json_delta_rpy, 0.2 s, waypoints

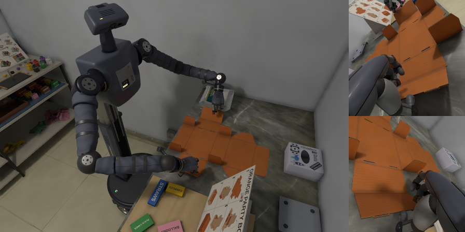R 563 -182 957, 6 10 -99, 50 86 12, 29, tips 16 16 107, 16 78 108, 6 43 74, -10 40 66, -21 39 60. L 531 308 957, 4 -11 -99, -23 97 -12, 29, tips 17 -17 107, 16 -77 107, 6 -44 74, -10 -40 66, -21 -39 60. Base. Camera 794 -743 1875, -35 66 -67, 89 45 -3

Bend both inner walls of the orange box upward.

{"right": {"position": {"x": -9.6, "y": 12.9, "z": 0.9}, "rotation": {"roll": 0.6, "pitch": 0.2, "yaw": 15.7}, "grip": 0.30, "thumb": {"thumb_x": 5.9, "thumb_y": 0.6, "thumb_z": -0.9}, "middle": {"middle_x": 0.0, "middle_y": 0.0, "middle_z": 0.2}, "ring": {"ring_x": -0.2, "ring_y": -0.4, "ring_z": -0.5}, "little": {"little_x": -0.1, "little_y": -0.8, "little_z": 0.3}}, "left": {"position": {"x": -4.6, "y": -8.0, "z": -1.0}, "rotation": {"roll": -0.4, "pitch": 0.3, "yaw": -6.5}, "grip": 0.29, "thumb": {"thumb_x": 2.8, "thumb_y": -1.8, "thumb_z": -1.1}, "index": {"index_x": 0.0, "index_y": -0.1, "index_z": 0.0}, "middle": {"middle_x": 0.0, "middle_y": 0.5, "middle_z": -0.1}, "ring": {"ring_x": 0.1, "ring_y": 0.0, "ring_z": -0.2}, "little": {"little_x": -0.1, "little_y": 0.5, "little_z": -0.1}}, "base": {"forward": -0.1, "left": 0.0, "turn_left": 0.0}}
